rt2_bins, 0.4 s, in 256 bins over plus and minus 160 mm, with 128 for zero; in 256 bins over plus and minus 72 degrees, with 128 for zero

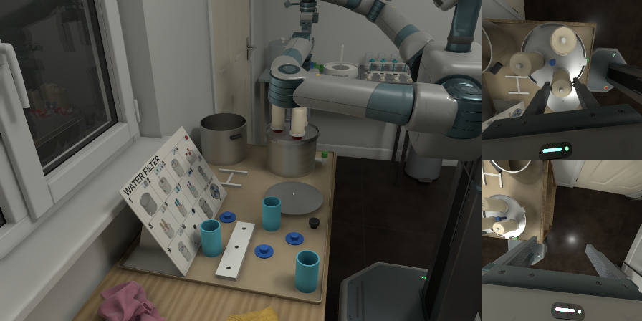R 525 -471 405, 0 0 -100, 0 -100 0, 128. L 506 -128 255, 0 0 -100, -98 -19 0, 60. Base. Camera 362 1202 790, 24 -84 -48, -97 -25 -3

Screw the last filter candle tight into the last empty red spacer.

0 128 128 128 128 128 128 0 128 128 128 128 128 151 135 128 128 128
